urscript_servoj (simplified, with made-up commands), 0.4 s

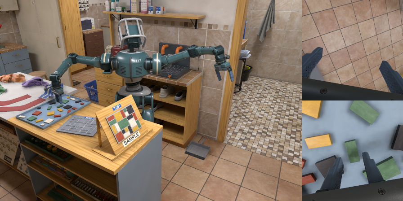R joints 77 110 -92 101 -88 75 27, 248 -592 913, 0 0 -100, -59 -80 0, 38. L joints -23 116 25 57 95 -88 -82, 417 693 1183, 13 34 -93, 85 45 28, 110. Torso joints 404. Base. Camera 1945 214 1756, -90 -2 -44, -3 100 0
right: servoj([1.3452, 1.9219, -1.6102, 1.7697, -1.5434, 1.3079, 0.4793])
right: rq_move(168)
left: servoj([-0.4052, 2.0273, 0.4379, 0.9867, 1.6494, -1.5388, -1.4268])
left: rq_move(0)
set_torso([0.404])
set_base([0.000, 0.000, 0.0000])

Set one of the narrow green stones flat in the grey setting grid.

right: servoj([1.3372, 1.9125, -1.6265, 1.7647, -1.5492, 1.2818, 0.4775])
set_base([0.000, 0.000, 0.0001])
